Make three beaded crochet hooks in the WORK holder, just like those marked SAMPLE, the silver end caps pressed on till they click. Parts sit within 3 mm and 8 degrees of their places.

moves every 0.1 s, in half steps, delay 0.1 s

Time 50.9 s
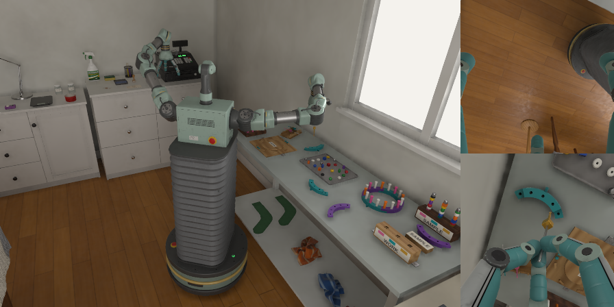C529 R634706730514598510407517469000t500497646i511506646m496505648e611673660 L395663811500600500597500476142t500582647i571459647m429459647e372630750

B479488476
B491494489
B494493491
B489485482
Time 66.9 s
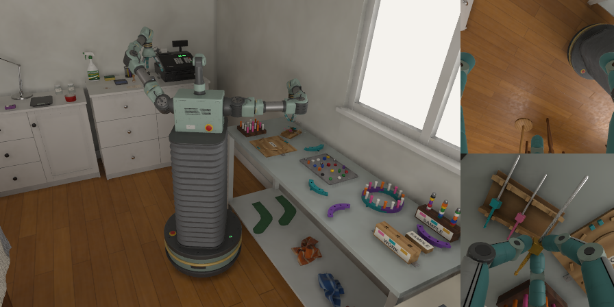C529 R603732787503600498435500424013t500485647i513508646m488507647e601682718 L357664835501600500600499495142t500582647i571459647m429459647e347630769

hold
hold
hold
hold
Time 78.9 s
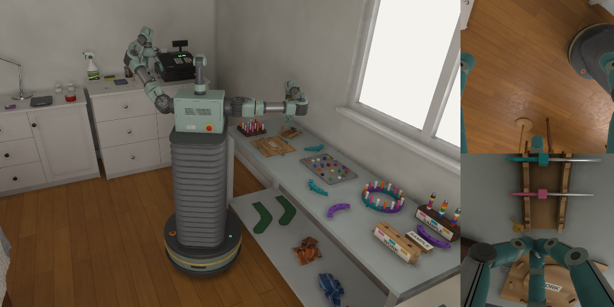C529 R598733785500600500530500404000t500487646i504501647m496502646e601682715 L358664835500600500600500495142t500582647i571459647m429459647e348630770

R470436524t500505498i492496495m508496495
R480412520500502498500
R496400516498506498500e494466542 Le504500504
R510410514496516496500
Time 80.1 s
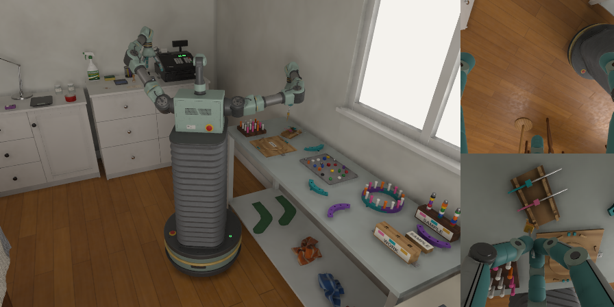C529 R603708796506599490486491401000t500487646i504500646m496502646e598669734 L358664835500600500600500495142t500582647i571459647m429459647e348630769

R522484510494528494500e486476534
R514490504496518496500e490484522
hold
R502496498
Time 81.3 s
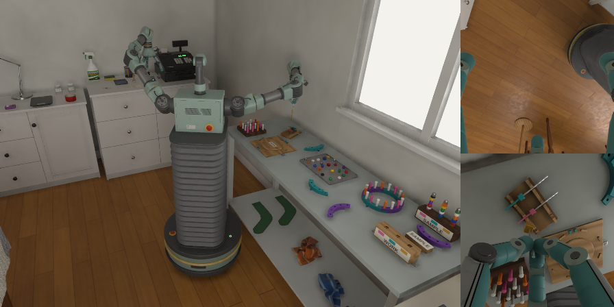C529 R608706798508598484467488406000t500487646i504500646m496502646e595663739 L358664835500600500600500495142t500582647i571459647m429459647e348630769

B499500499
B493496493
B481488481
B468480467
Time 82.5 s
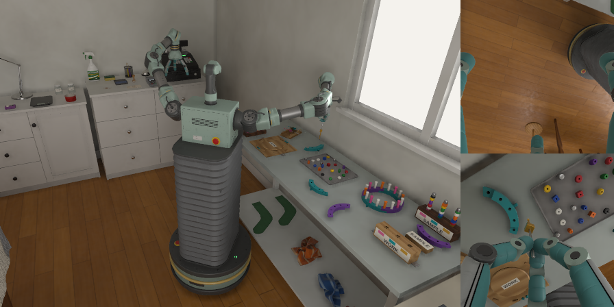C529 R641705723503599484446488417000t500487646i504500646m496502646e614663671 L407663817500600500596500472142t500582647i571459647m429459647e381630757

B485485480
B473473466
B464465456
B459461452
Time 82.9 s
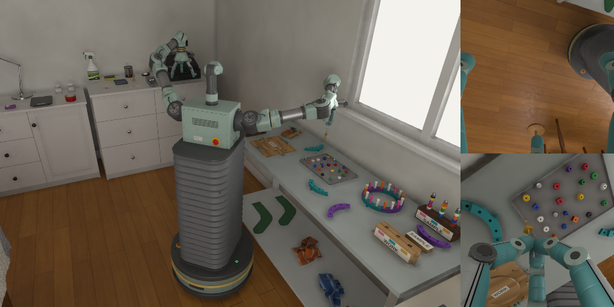C529 R648705704503598482440487421000t500487646i504500646m496502646e618663654 L421666815501600498594499465142t500582647i571459647m429459647e390630754

B459461452
B464466457
B473474466
B484485479
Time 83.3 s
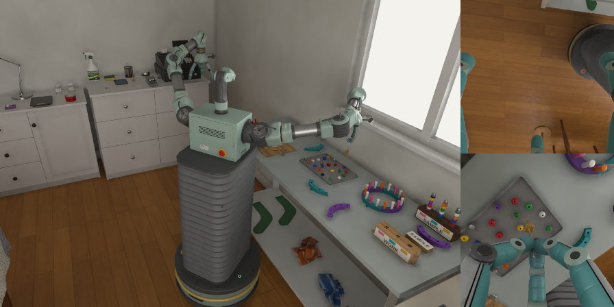C529 R663706654500599484430488430000t500487646i504500646m496502646e625663612 L453663794500600501588501452142t500582647i571459647m429459647e413630743

B494493491
B494490489
B487478477
B478465464
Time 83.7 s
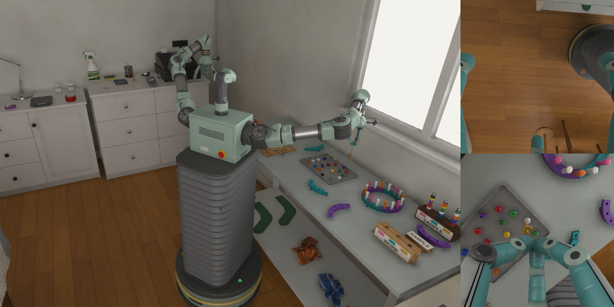C529 R665704642500598481426487434000t500487646i504500646m496502646e626663593 L463667794501600498585498448142t500582647i571459647m429459647e424630738

B472456455
B469451451
B470453453
B474460460
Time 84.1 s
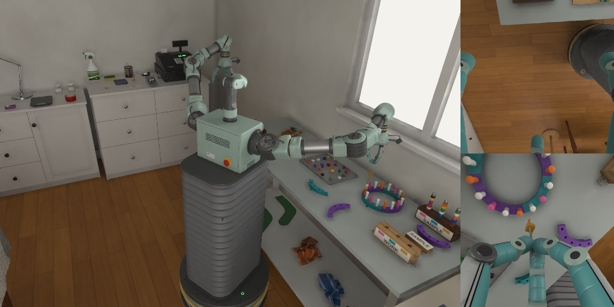C529 R675706596497599484418488444000t500487646i504500646m496502646e629664561 L494663771500600500578500437142t500582647i571459647m429459647e442629728

R489490518499500498500 B482471470
B490485483
B496493491
B496487487
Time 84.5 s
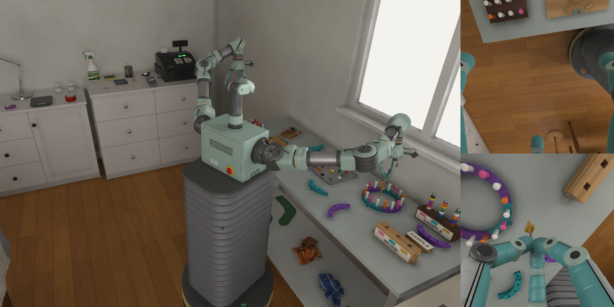C529 R677706571496599484414488450000t500487646i504500646m496503646e629663535 L510664760500600500573500432142t500582647i571459647m429459647e459630718

B492473475
B487460463
B483451455
B481447452
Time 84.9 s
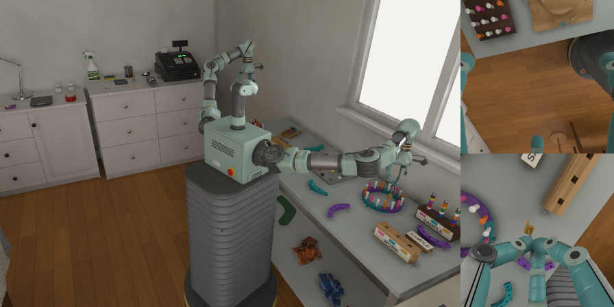C529 R680705547495598483410488458000t500487646i504499646m496503646e629664517 L529665750500600499567499426142t500582647i571459647m429459647e472630711

B482449453
B485457459
B489468470
R492488517 B494482483
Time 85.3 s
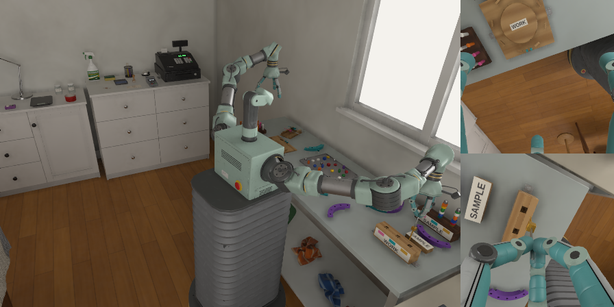C529 R681706498492599486405488471000t500489645i504498646m496503646e626663474 L560663720500600500556500417142t500582647i571459647m429459647e501630691

Rt500502499i494500498m506496497
Rt500500501i499504501m501499500
Rt500503501m501499500
Rt500504500
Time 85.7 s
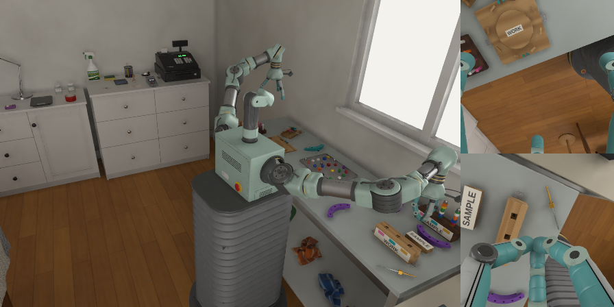C529 R680705498492599485405488471001t500487647i506500647m494504648e625663472 L561665721500600499555499417142t500582647i571459647m429459647e503630690

Rt500506500
Rt500506499
hold
Rt500505497i493496496m508495495
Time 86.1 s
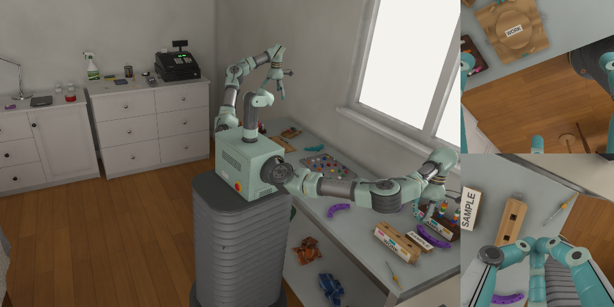C529 R681706496492599485405488472000t500492648i506503648m493504648e625663472 L562664719500600500555500417142t500582647i571459647m429459647e503630689

Rt500506496i490494494m511494494
hold
hold
Ri491495495m509495495
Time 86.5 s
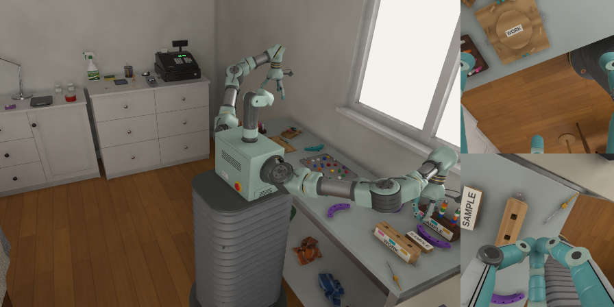C529 R681705497492599485405488471000t500492647i506502648m494503648e625663472 L562664720500600500555500417142t500582647i571459647m429459647e503630689

Ri492495495
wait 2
Ri492496495
Rt500506497m508495495
Ri493496495
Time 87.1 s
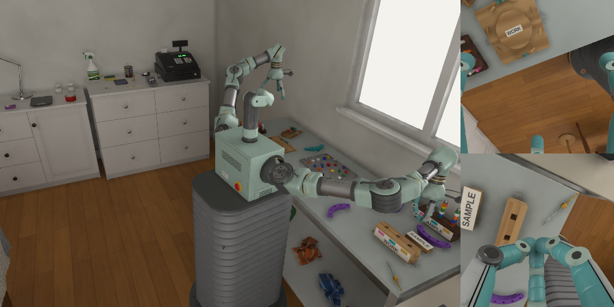C529 R681706497492599485405488471000t500491647i506502647m494502647e625663472 L562664720500600500555500417142t500582647i571459647m429459647e503630689

hold
Rt500505497
Rm507495495
hold
R495500496500506500500t500502498i497498497m503498496
R490506493501512498500t500494499i507504499m494503498
R485516486501522496500t500487500i515508500m486508500
R480526480501532496500t500487501i515508501m485508501e485518476
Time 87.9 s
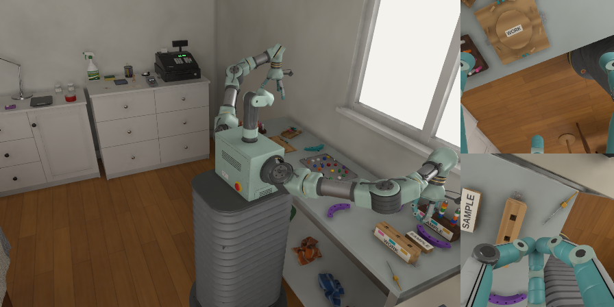C529 R680706496492599486404489476004t500488646i508503646m491503645e625664471 L562664720500600500555500417142t500582647i571459647m429459647e503630689

R478532476502540494500m490506501
R475534474504544495500t500497500i504503500
R475534474504544495500
R473536475502546494500m500501500
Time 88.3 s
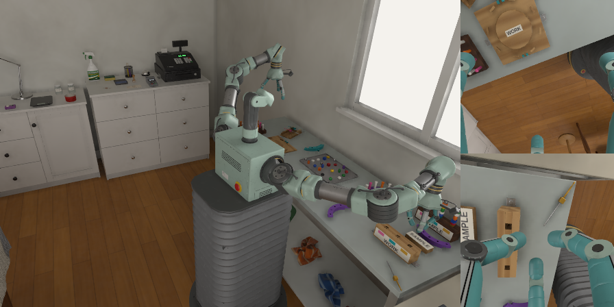C529 R676713492492599489400492499030t500477647i521510646m479510647e621668466 L562664720500600500555500417142t500582647i571459647m429459647e503630689

R475536474502546494500i499500500
R475536474502546494500t500501500m501500500
R475536474502546494500m501500500
R473536475502546494500
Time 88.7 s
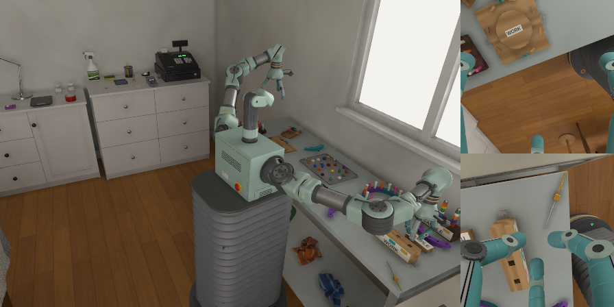C529 R673720488493599492404495527030t500478646i520511646m480511647e617675460 L562664720500600500555500417142t500582647i571459647m429459647e503630689

R473536473502546494500i499500500m501500500
R473534473503546492500
R475536474502546494500
R473536475504544495500
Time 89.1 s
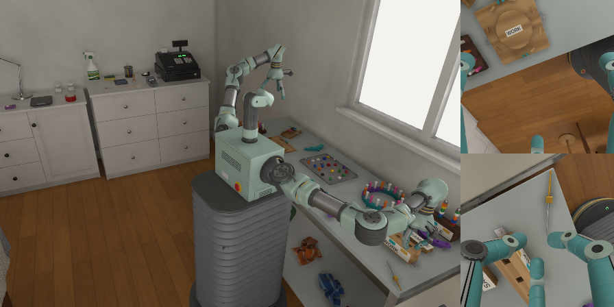C529 R668727482495600496417498556028t500478646i519511646m481511646e609682453 L562664720500600500555500417142t500582647i571459647m429459647e503630689

R475536477504544495500
R475536477502546494500
R478536479502546494500
R480538480502546494500
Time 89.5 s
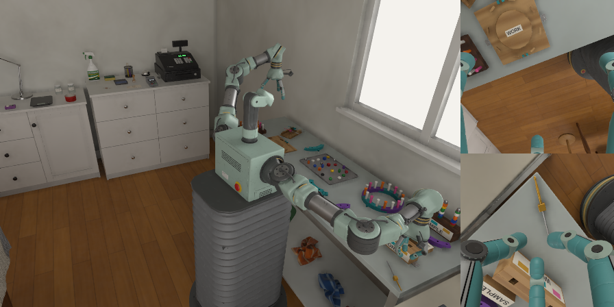C529 R665734479497600498433499574028t500478646i519511646m481511646e605686449 L562664720500600500555500417142t500582647i571459647m429459647e503630689

R482548481502538494500
R480560483502528497500
R484562485
R489552492501506498500
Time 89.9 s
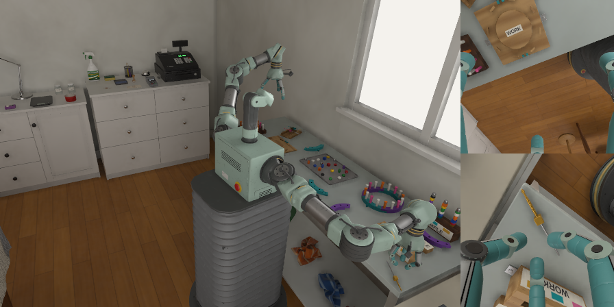C529 R662743475499600500451500587028t500478646i519511646m481511646e599690446 L562664720500600500555500417142t500582647i571459647m429459647e503630689

R495534496
hold
R497502500
hold
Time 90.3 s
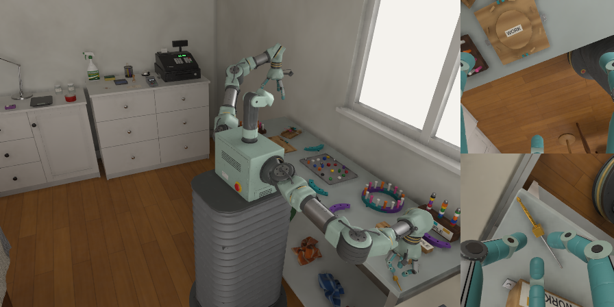C529 R661749475500600500452500588028t500478646i519511646m481511646e597691445 L562664720500600500555500417142t500582647i571459647m429459647e503630689

hold
R497510500
R496524499
R496538499
R496542499
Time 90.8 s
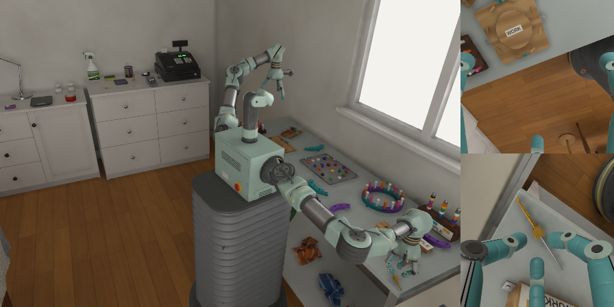C529 R661751475500600500452500588028t500478646i519511646m481511646e597692445 L562664720500600500555500417142t500582647i571459647m429459647e503630689

R497536500
R497528500
R498516499
hold
